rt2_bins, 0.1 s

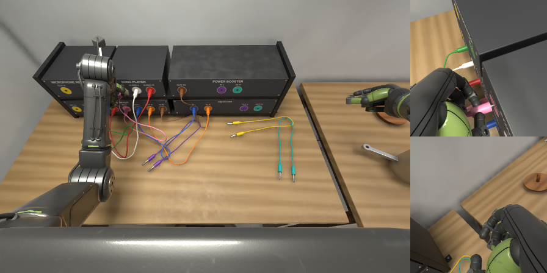R 462 -429 262, 54 52 -67, 56 -81 -18, 14, tips 17 27 106, 17 68 108, 6 44 74, -10 40 66, -22 39 59. L 560 311 161, 44 -30 -85, 1 -94 34, 1, tips 18 -34 106, 19 -55 108, 7 -46 62, -10 -44 55, -22 -43 50. Base. Head 0 58. Camera 88 -1 640, 53 0 -85, 0 -100 0

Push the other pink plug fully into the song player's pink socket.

0 128 128 128 128 128 128 217 128 128 128 128 128 128 128 128 128 128 128 128 128 128 128 128 128 128 128 128 128 255 128 126 126 128 129 126 128 128 128 128 128 128 128 128 128 128 128 128 128 128
